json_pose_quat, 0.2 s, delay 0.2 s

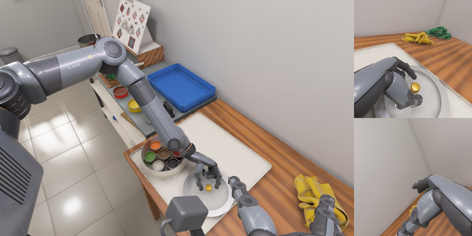R 563 -125 1260, 49 76 -43, 84 -55 -1, 96, tips 17 -13 122, 29 106 123, 6 107 125, -18 107 121. L 571 110 837, -9 -69 -72, -99 2 11, 25, tips 17 -18 124, 26 -75 124, 6 -44 75, -13 -40 67. Base. Camera 411 -214 1543, 13 70 -70, 97 -23 -5
{"right": {"position": [0.563, -0.125, 1.260], "rotation": [0.259, -0.746, -0.400, -0.464], "gripper": 0.096, "thumb": [0.017, -0.013, 0.122], "index": [0.029, 0.106, 0.123], "middle": [0.006, 0.107, 0.125], "ring": [-0.018, 0.107, 0.121]}, "left": {"position": [0.571, 0.110, 0.837], "rotation": [0.301, 0.662, -0.648, 0.224], "gripper": 0.025, "thumb": [0.017, -0.018, 0.124], "index": [0.026, -0.075, 0.124], "middle": [0.006, -0.044, 0.075], "ring": [-0.013, -0.040, 0.067]}, "base": [0.000, 0.000, 0.000]}

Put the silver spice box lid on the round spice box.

{"right": {"position": [0.563, -0.125, 1.261]}, "left": {"position": [0.572, 0.110, 0.831], "rotation": [0.301, 0.663, -0.648, 0.225], "gripper": 0.016, "thumb": [0.017, -0.024, 0.124], "index": [0.026, -0.069, 0.124], "ring": [-0.013, -0.040, 0.066]}}
